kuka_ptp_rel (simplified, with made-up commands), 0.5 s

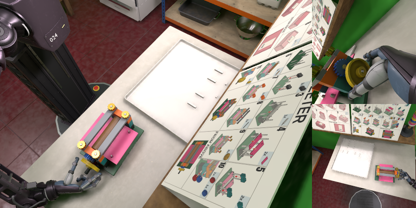R joints 52 76 -111 66 40 70 130, 406 -378 51, 17 99 -2, 97 -17 -17, 81, tips 12 -9 104, 20 88 105, 5 88 106, -8 33 54, -18 33 49. Torso joints 612. Base. Camera 717 -426 802, -22 43 -88, 92 38 -4

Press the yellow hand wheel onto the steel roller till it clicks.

PTP_REL {A1 -0.89, A2 -0.38, A3 0.27, A4 -11.11, A5 -1.61, A6 8.60, A7 6.60}
SET_index({index_x -0.3, index_y -2.7, index_z 0.2})
SET_ring({ring_x 0.1, ring_y 0.2, ring_z 1.0})
SET_little({little_x -0.2, little_y -0.7, little_z 1.4})
